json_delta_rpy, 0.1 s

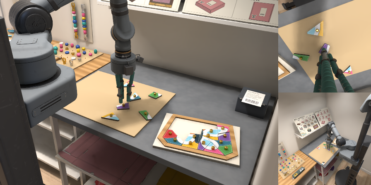R 464 -21 57, 0 0 -100, -42 91 0, 24. Base. Camera -350 -589 666, 74 45 -50, 52 -85 1

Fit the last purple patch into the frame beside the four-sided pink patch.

{"arm": {"position": {"x": -0.7, "y": -0.2, "z": -3.4}}}
